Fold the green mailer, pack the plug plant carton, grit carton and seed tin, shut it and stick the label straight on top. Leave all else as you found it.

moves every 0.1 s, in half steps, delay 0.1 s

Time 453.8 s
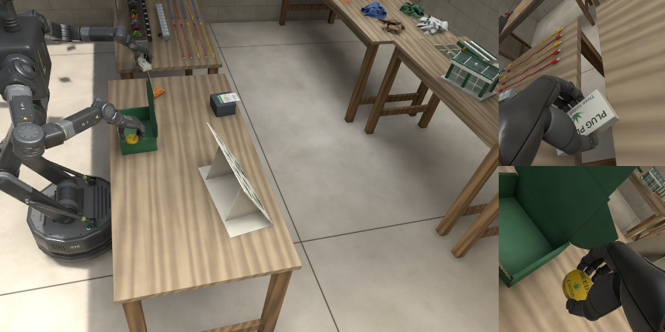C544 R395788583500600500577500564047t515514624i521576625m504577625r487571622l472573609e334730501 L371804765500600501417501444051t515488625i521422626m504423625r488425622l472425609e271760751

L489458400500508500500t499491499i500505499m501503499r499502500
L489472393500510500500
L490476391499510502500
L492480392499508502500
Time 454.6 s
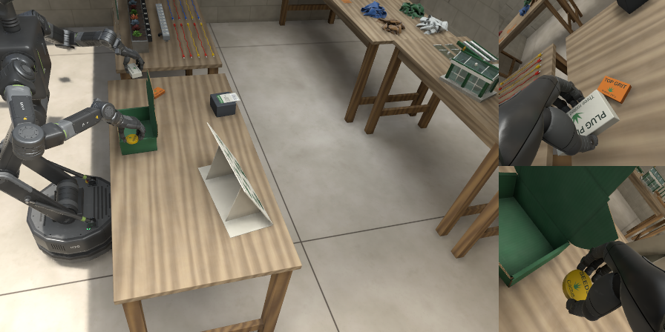C544 R395788583500600500577500564048t514514624i521576625m504577626r487571622l472573609e335730501 L367793721500600501411501455051t514488625i521422625m505423625r487425622l472425609e278769745

L499486392499508502500
L506492392500508500500
L512496391500510500500e565530448
Rt502509499 L519502392499510502500t501490499e567526442
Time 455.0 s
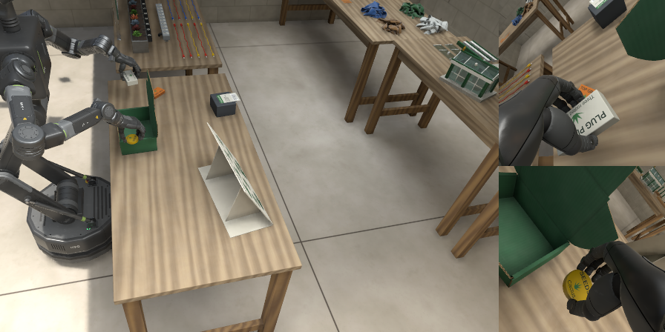C544 R395788583500600500577500564048t514514624i521576625m504577626r487571622l472573609e335730501 L369791699500600501408501460051t514488625i521422625m505423625r487425622l472425609e290776735

L523506392499510502500e566524436
L529512394498510499500e563524429
L532514398498508499500e559520429
L532514398498508499500e554514428
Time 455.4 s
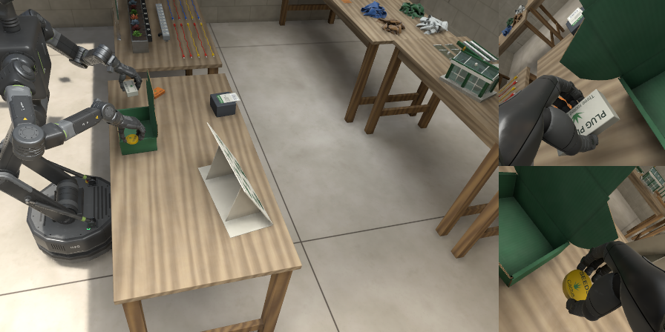C544 R395788583500600500577500564048t515514624i521576625m504577626r487571622l472573609e335730501 L375794677500600500406500466050t515488624i521422625m505423625r487425622l472425609e303780721

L532514398500510500500
L532516398500510500500
L532514398498508499500
L532514398498508499500
